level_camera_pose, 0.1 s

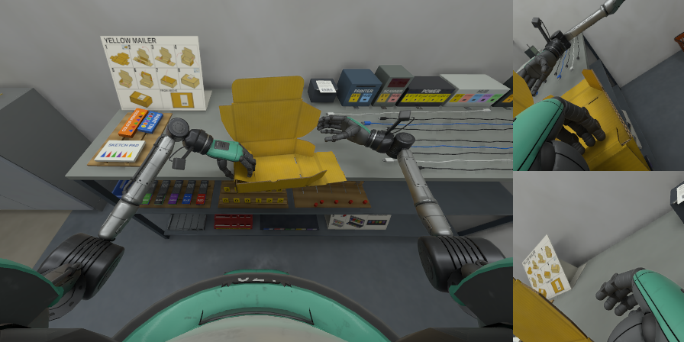R 232 386 460, -99 14 -7, -7 1 100, 73, tips 15 2 125, 21 93 125, 4 87 125, -13 87 122, -27 84 109. L -51 450 320, 27 96 -8, -96 27 -4, 43, tips 15 -17 125, 21 -74 125, 4 -76 125, -13 -71 122, -28 -71 110. Base. Head 0 50. Camera 1360, 0 80 60, 100 0 0
R558596365401514493493501600073t500500500i500500500m500500500r500500500l500500500 L487613330527596492404527496043t500500500i500500500m500500500r500500500l500500500 B500500500 E500500

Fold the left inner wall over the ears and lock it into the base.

R558595366401511493494501600060t500506500i500493500m500496500r500497500 L487613330527596492404526496041t500499500l500499500 E501500
